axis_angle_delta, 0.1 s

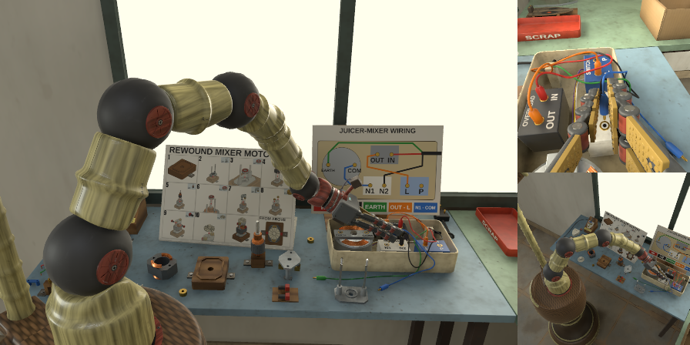R 788 -196 110, 44 -76 -47, -86 -51 3, 10. Base. Camera -227 -553 792, 70 57 -44, 63 -78 -2

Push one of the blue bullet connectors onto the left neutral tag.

position: -0.1 0.2 -0.5; gripper: 0.0
base: 0.0 0.0 0.0
